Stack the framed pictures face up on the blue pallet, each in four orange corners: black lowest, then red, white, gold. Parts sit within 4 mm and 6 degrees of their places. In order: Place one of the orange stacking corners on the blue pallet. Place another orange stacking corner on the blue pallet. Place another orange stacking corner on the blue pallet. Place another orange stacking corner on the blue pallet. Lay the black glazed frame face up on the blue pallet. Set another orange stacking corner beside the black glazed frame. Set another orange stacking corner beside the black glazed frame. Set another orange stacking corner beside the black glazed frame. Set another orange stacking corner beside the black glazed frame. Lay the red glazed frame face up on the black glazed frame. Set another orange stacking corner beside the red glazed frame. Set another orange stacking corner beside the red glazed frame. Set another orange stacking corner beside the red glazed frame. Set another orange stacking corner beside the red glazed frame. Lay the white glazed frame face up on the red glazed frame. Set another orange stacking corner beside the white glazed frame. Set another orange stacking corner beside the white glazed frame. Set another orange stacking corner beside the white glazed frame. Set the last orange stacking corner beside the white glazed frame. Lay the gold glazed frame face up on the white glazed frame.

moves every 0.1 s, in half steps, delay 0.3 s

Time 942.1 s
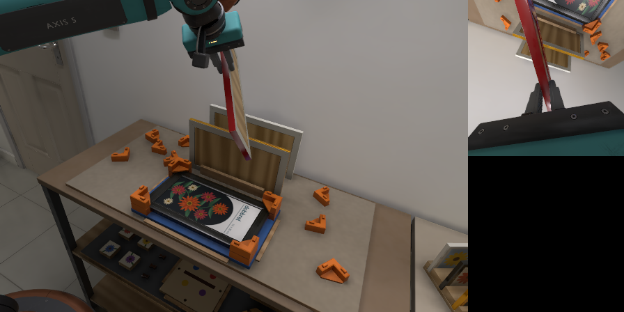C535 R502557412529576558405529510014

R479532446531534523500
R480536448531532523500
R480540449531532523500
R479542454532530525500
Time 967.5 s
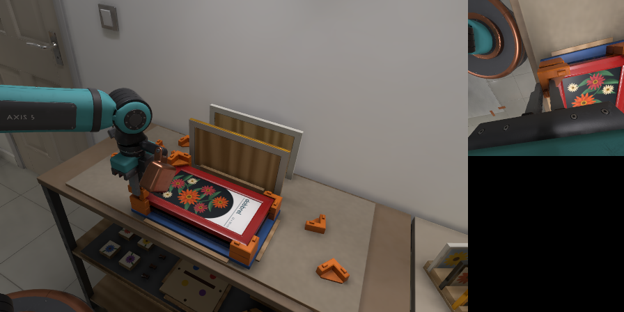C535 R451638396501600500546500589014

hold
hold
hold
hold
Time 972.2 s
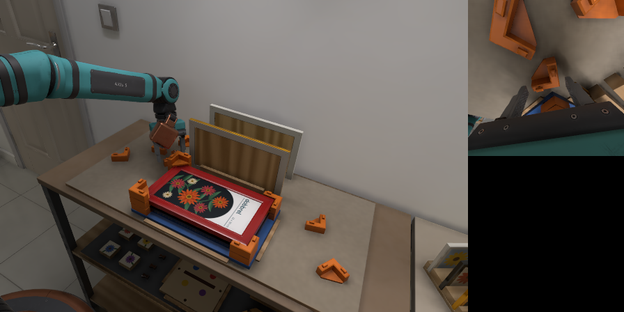C535 R460655456512596473590500543074

R499498498500500500460
R499498498500500500460
R499498498500500500460
R498498499500500500490
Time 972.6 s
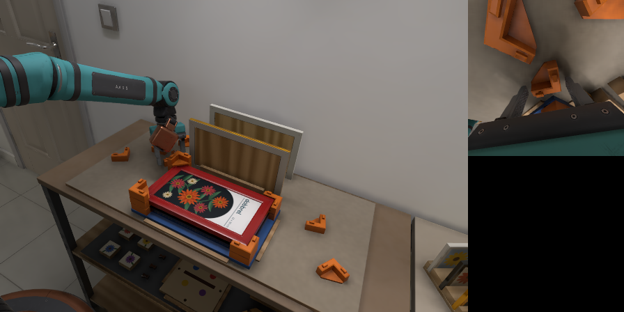C535 R460657456512596474590500543074

R498498499500500500490
R498498499500500500490
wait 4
R499486498
R499472496500498500500
R497442488499492502500
R492416479499482502500
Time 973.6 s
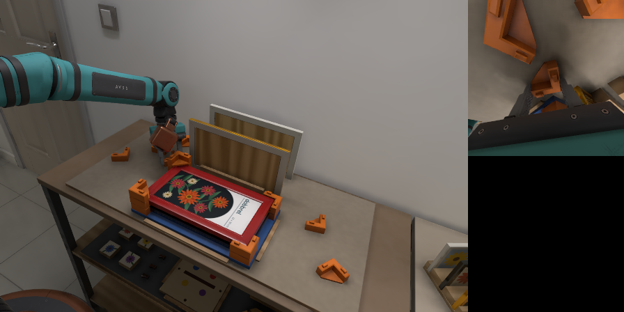C535 R460657456512596473590500543052

R491388465497472505500
R489376451498462507500
R496376433496456509500
R507388419496452509500
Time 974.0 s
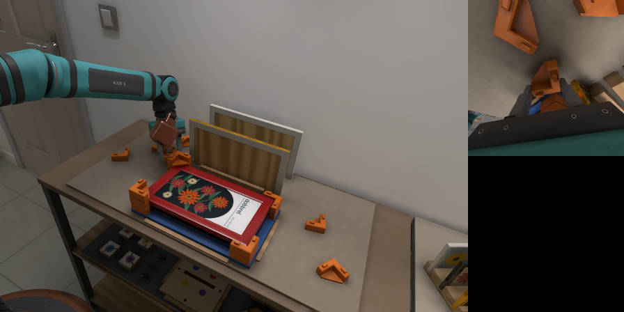C535 R460648455513596474588502548052

R528414405496452507500
R551442399497452505500
R578474400497454505500
R601500406499460502500
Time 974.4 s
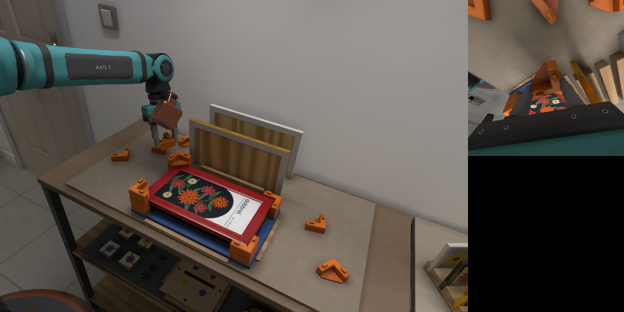C535 R460629444514596475573507568052

R616516415498470501500
R627522424501478498500
R631522433503488495500
R635522439505494495500
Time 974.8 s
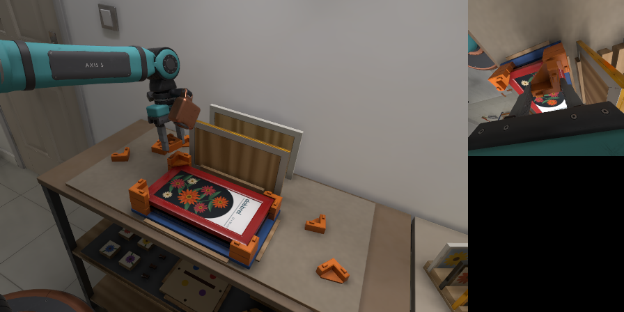C535 R470624430517596478555509583052

R638520442504498493500
R641520445504498493500
R642516449504498493500
R642514451504498493500
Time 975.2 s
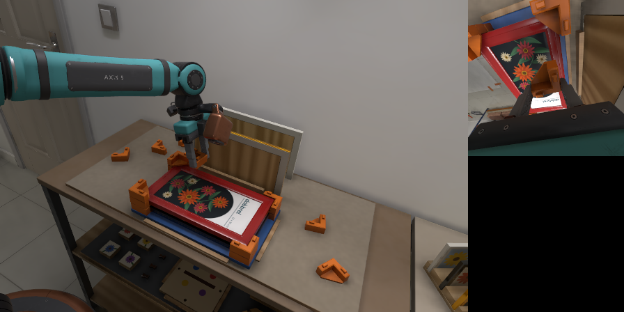C535 R494628417520596481547507588052

R643510453504498493500
R641510455
R634510459505500495500
R621514463503500495500
